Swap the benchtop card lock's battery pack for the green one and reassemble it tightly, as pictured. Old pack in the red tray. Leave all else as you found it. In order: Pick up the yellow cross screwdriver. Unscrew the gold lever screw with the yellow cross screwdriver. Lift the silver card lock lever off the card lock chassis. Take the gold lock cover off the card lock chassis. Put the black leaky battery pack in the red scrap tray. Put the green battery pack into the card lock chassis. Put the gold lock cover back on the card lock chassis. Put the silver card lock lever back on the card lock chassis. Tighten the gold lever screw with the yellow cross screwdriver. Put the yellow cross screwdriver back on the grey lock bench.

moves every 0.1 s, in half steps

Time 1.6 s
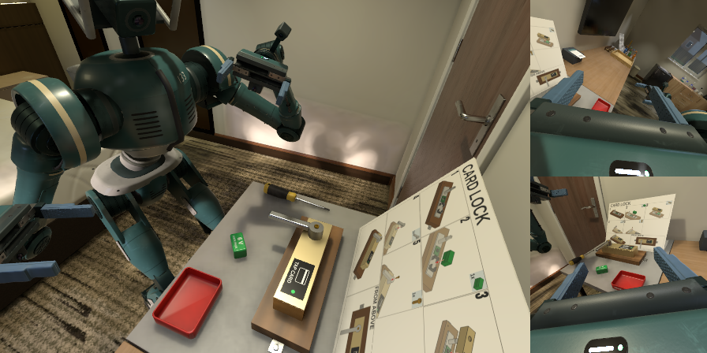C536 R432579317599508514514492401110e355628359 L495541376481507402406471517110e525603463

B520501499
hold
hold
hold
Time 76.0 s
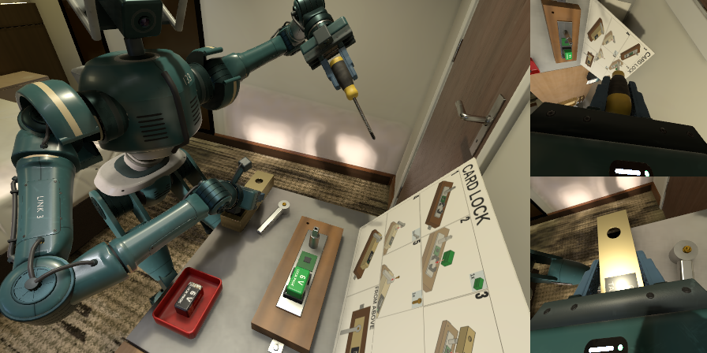C536 R494624398534558574591500459058e421593305 L546544398535559427580441490029e524541508

R500466500
R500440500
R501418499
R503402492
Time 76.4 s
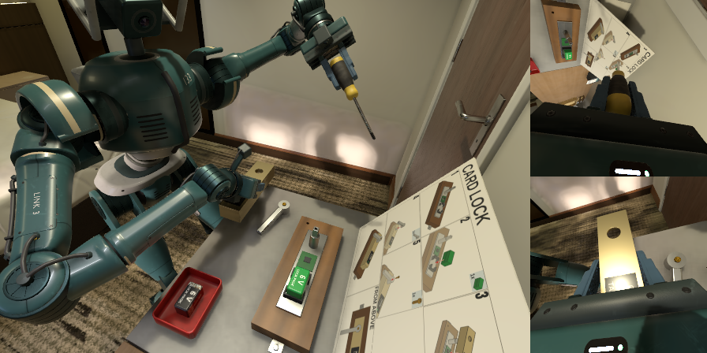C536 R494612398534558574591500459058e423588303 L546544398535559427580441490029e524541508

R510404479
R528436448
R546472420
R553490405
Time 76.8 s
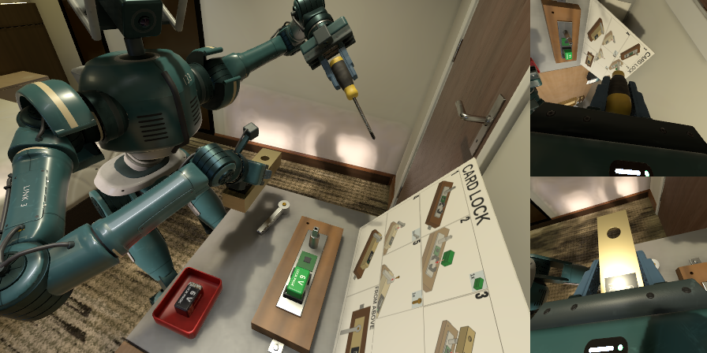C536 R498598390534558574591500459058e423581301 L546544398535559427580441490029e524541508

R554496404
R553496405
R554496404e508488500
R554496404499500499500
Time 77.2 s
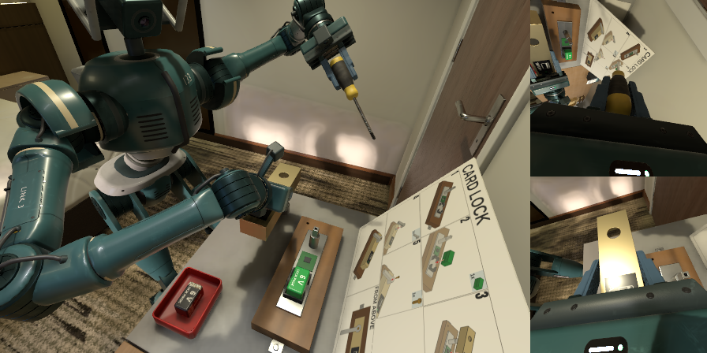C536 R510597369533558575591500459058e423581301 L546544398535559427580441490029e524541508

R556498402
R553498405
R550498408499502499500
R540508429
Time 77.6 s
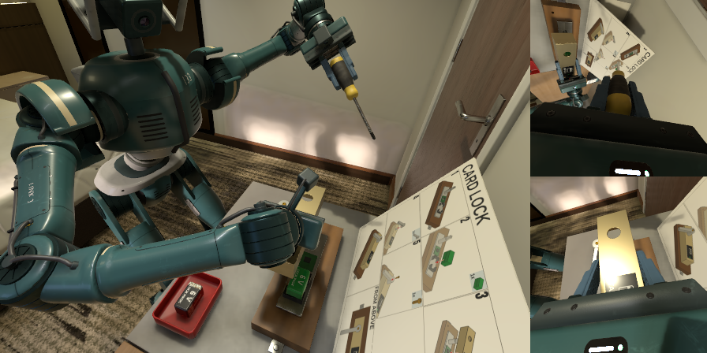C536 R523597346534558574591500459058e430578303 L546544398535559427580441490029e524541508

R526522455
R515534481
R504542493
R500550500
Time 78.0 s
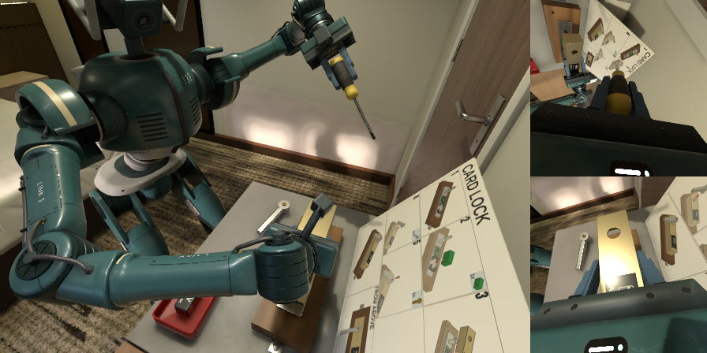C536 R526604340534558574591499459058e433580305 L546544398534559427580441490029e524541508

R500556500
R500550500
R500536500
R499518501
